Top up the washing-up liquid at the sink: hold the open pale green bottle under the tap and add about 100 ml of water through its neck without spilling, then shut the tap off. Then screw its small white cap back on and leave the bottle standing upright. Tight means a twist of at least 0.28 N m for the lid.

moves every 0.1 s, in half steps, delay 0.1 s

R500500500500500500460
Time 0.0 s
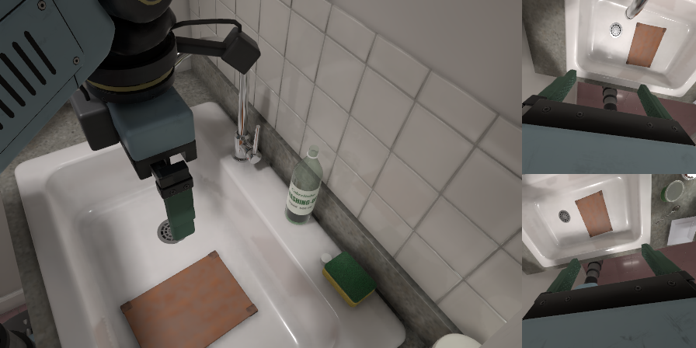C549 R480575309500600500553500415110e445541246 L430586383501600500554500416110e362547410

R505512516504498497460e511508501
R513530541509496491460e527522505
R520548565513492484460e537534508
R525558581517490480460
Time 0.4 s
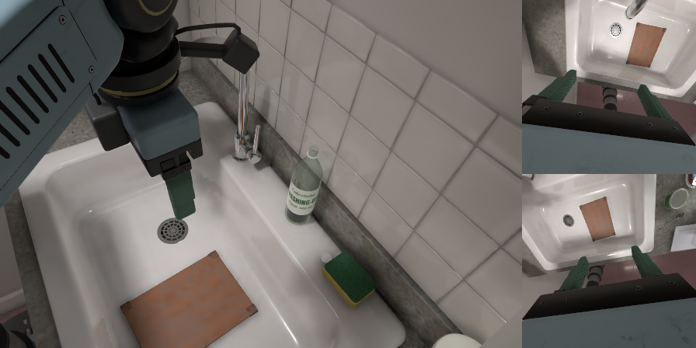C549 R481579315504600505555502416070e448543247 L430586383501600500554500416110e362547410

R526562588520490479471
R523562589520490479500
R525564590521488477500
R527564591521488477500
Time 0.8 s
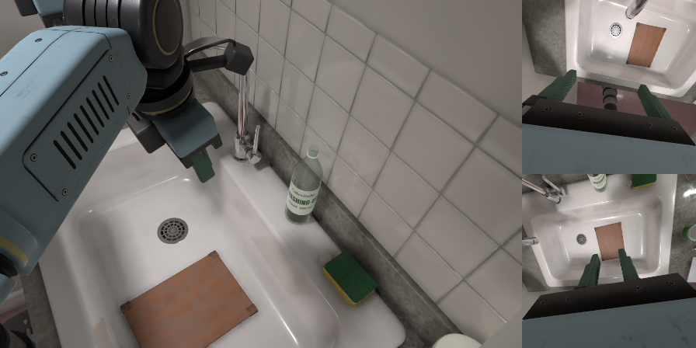C549 R487593334519596520561504421034e454548251 L430586383501600500554500416110e362547410

R527562591521488477500e516516538
R525562590522490480500e513516541
R525562590522488480500
R527562591521488477500
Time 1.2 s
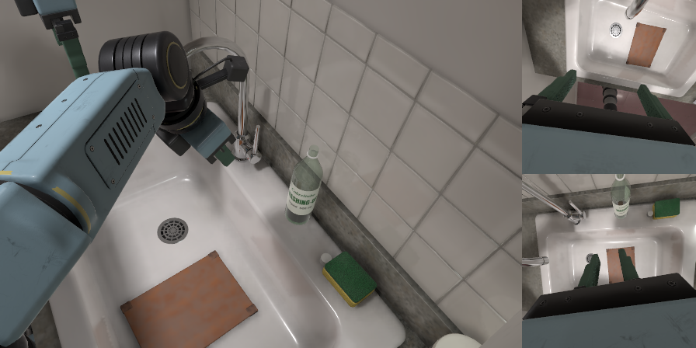C549 R492607354531588536569506428034e458553260 L430586383501600500554500416110e362547410

R527562591521490477500
R525560590521490477500
R525560590521490477500e518548559
R526560588521490477500e518558559
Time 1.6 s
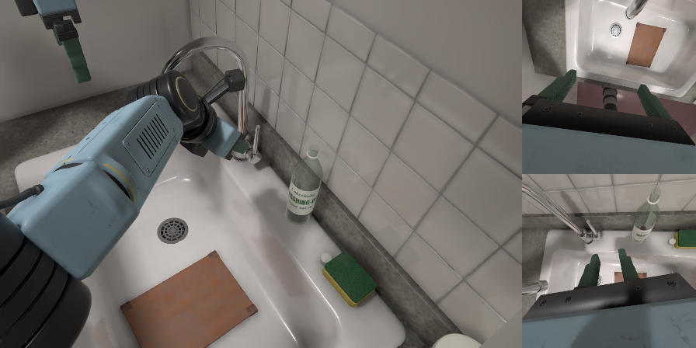C549 R497619371540577550575505434034e461559272 L430586383501600500554500416110e362547410

R526558588521490477500
R523556585520490479500
R517544570517490482500
R515532549512494486500
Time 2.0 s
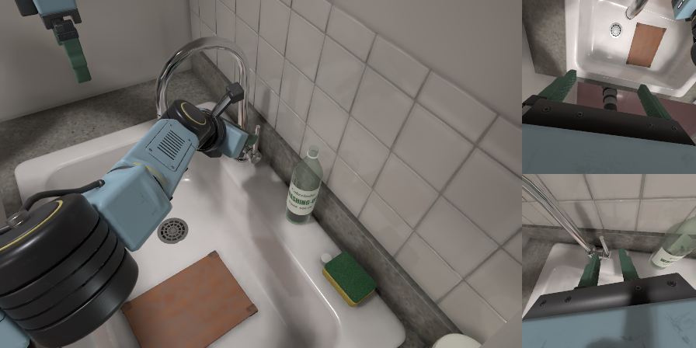C549 R501632390546562564580502440034e464572286 L430586383501600500554500416110e362547410

R510518528507496490500
hold
hold
hold
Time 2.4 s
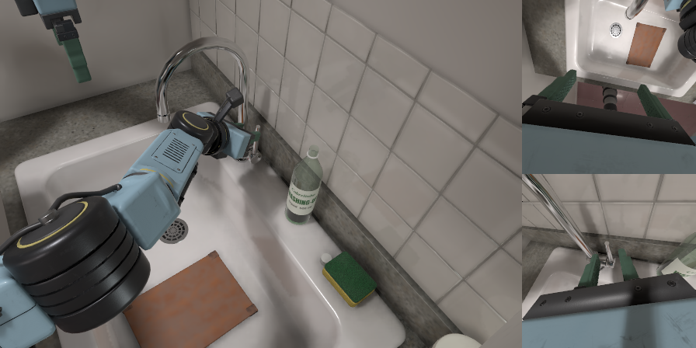C549 R503636398548555569582500443034e464579291 L430586383501600500554500416110e362547410

R503500499
hold
hold
R509510514
R521528534502502501500
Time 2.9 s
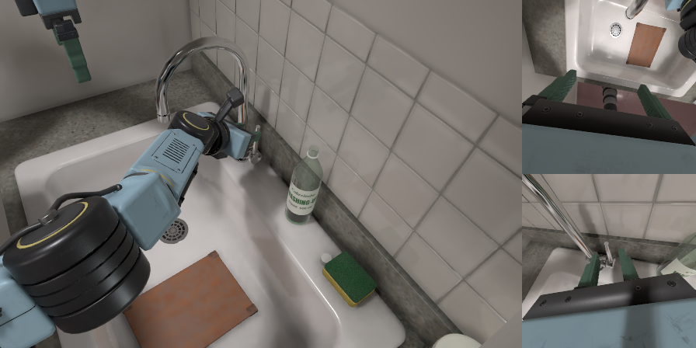C549 R503636397548555569582500443034e464579291 L430586383501600500554500416110e362547410

R531542548e489560551
R536546553e483570559
R530538545500500500500
R521526534
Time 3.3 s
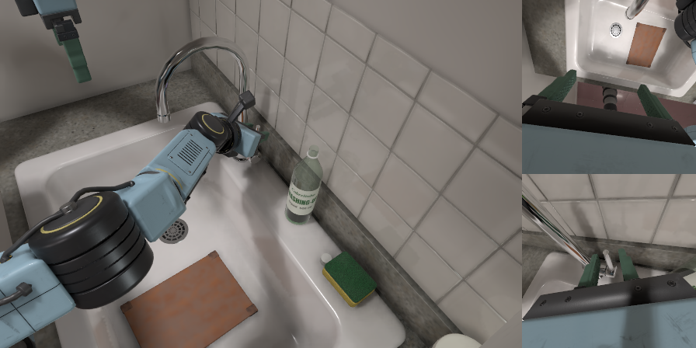C549 R509644406548555569582500442034e462590301 L430586383501600500554500416110e362547410

R512516520
hold
hold
hold
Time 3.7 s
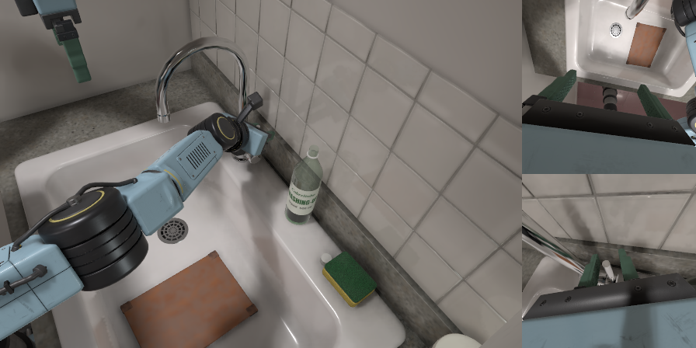C549 R512648411548554569582500443034e458597307 L430586383501600500554500416110e362547410

R500500500500500500466
R502500501
hold
hold
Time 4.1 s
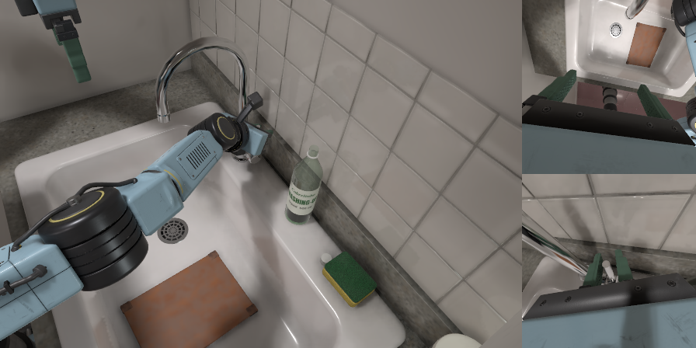C549 R513648411548554569582500443016e458597308 L430586383501600500554500416110e362547410

hold
R502498496500500496500
R501498494501500489500
R499498493503500486500
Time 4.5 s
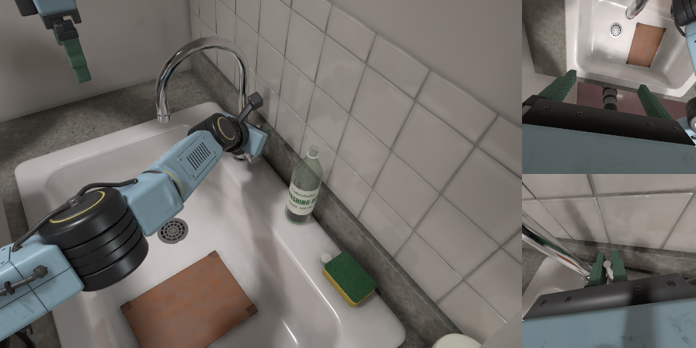C549 R512648412548554570582502443012e458597307 L430586383501600500554499416110e362547410

R497498492503500486500e514508482
R497498492503500486500
R497498492502500488500
R499498493501500489500
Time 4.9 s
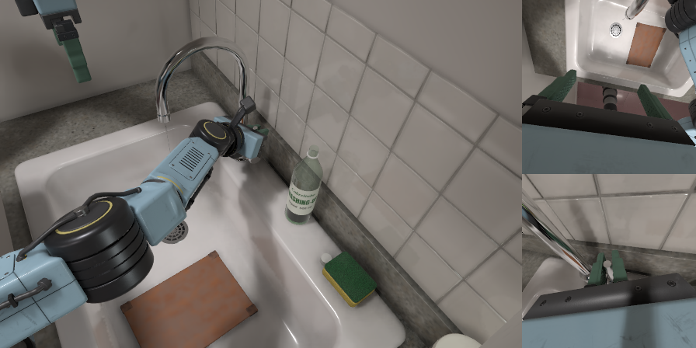C549 R511648411551547572582498443012e461598304 L430586383501600500554499416110e362548410

hold
hold
hold
hold
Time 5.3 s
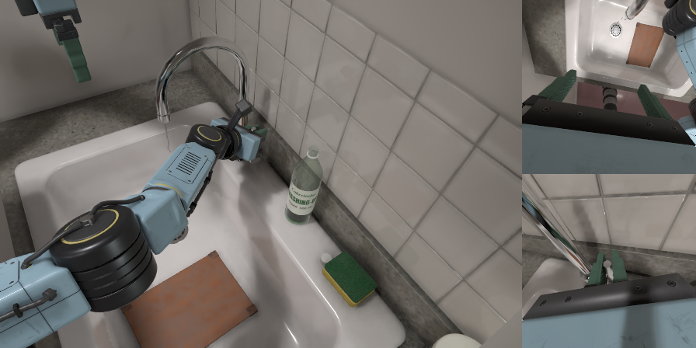C549 R510647411552544573582497443012e462599302 L430586383501600500554499416110e362547410

R500500500500500500500
hold
hold
R501500498
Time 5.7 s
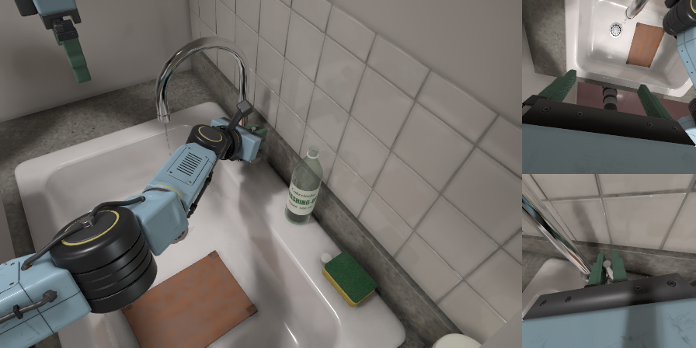C549 R510647411551544574582499443012e462599302 L430586383501600500554500416110e362547410

R501500498497500496530
hold
hold
hold
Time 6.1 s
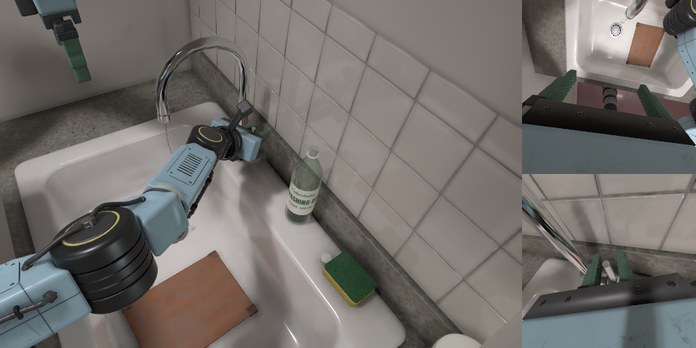C549 R510647410552544573582498443033e462599302 L430586383501600500554500416110e362547410

R497498501
R489490483497502496500
R479478459496502495500
R470468437497502496500
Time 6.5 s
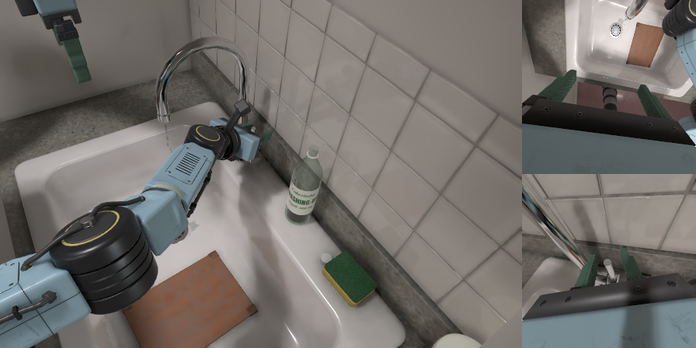C549 R509647409553544572582496443042e463598300 L430586383501600500554499416110e362547410

R466466419498506499500
R487478409498512504500
R517494403497518505500
R538508402497522505500
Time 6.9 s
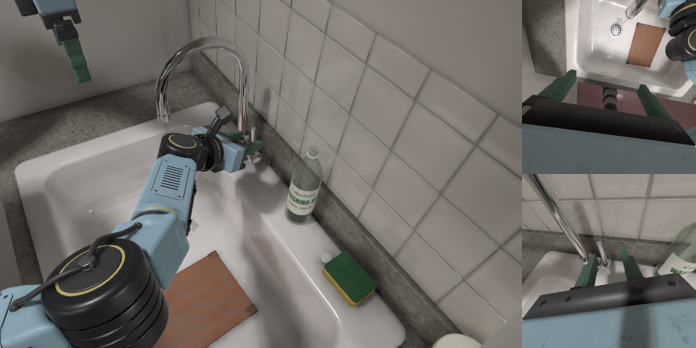C549 R504640392557545569579494439042e470590284 L430586383501600500554499416110e362547410

R547514403498524508500
R549516406498524508500
R548516412498522508500e507496445
R538512432499518506500e503492461
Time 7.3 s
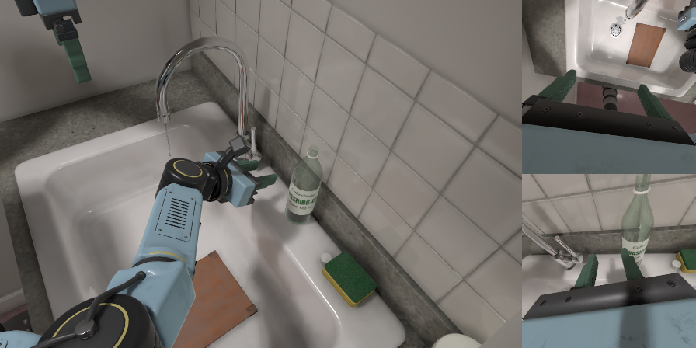C549 R512642374564548559569497428042e473590269 L430586383501600500554499416110e362547410

R524508454498512504500e501496476
R513506475
R505502491500502500500
hold
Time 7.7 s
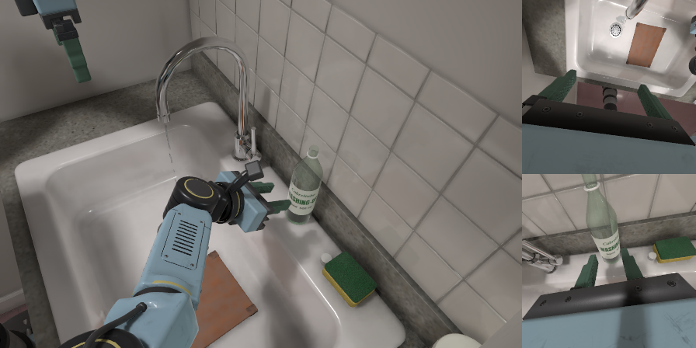C549 R519644360569552551561498420042e473589263 L430586383501600500554499416110e362547410

hold
hold
hold
hold
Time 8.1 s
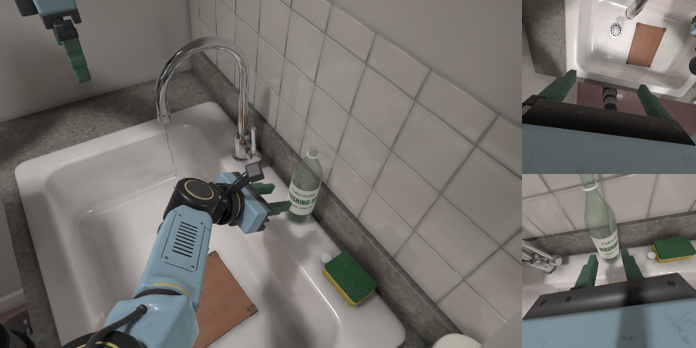C549 R519644360569551551560498420042e473589263 L430586383501600500554500416110e362547410

hold
R517512516500500500540
R535524532502500501540
R545534539501500503540
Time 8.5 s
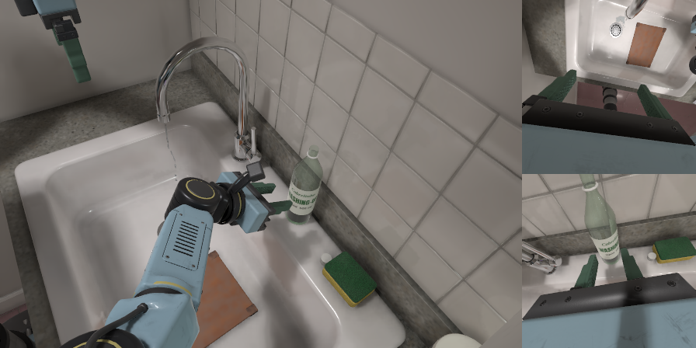C549 R521645361569551551560498420046e473590264 L430586383501600500554500416110e362547410

R548534541502500501532
R547530540
R542526536
R534518529
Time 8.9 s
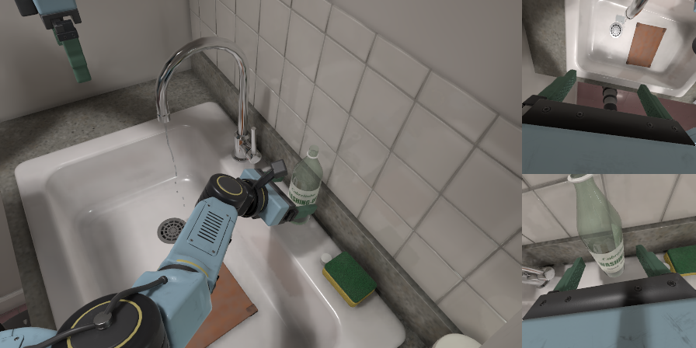C549 R531653370569551551560500420092e473597275 L430586383501600500554500416110e362547410

R527510521
R515504510
hold
hold
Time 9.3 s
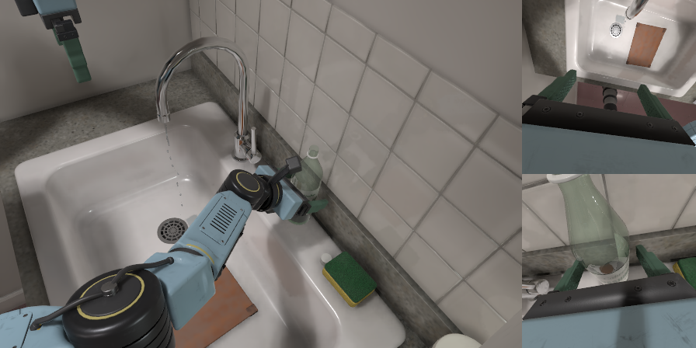C549 R537655375569551551560500420092e471600283 L430586383501600500554500416110e362547410

hold
hold
R500500500500500500460
hold
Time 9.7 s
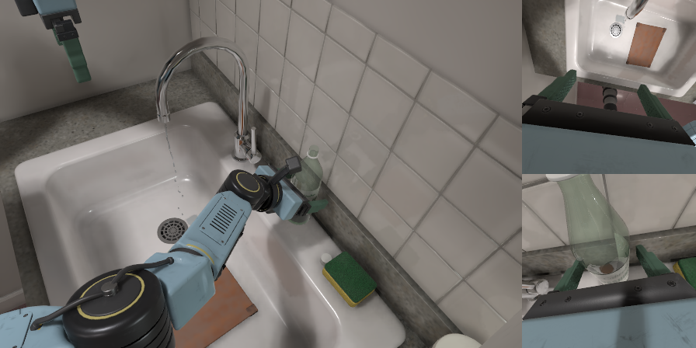C549 R537655375569551551560499420092e471600283 L430586383501600500554500416110e362547410

hold
hold
hold
hold
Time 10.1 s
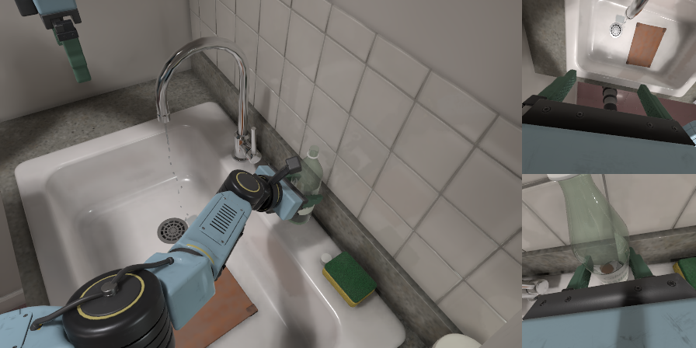C549 R537655375569551551560499420059e471600283 L430586383501600500554500416110e362547410

hold
R500500500500500500492
hold
hold
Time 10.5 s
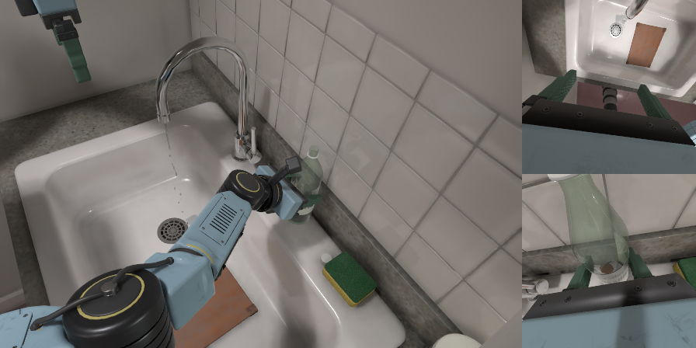C549 R537655375569551551560499420059e471600283 L430586383501600500554500416110e362547410

hold
hold
hold
hold
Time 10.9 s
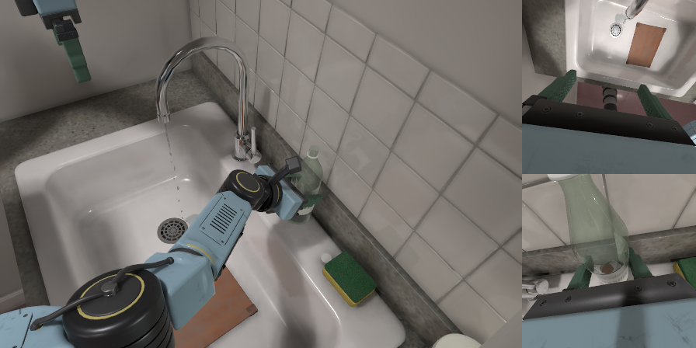C549 R537655375569551551560499420059e471600283 L430586383501600500554500416110e362547410

hold
R483486489501498503500
R463472476500496504500
R441474462498496504500
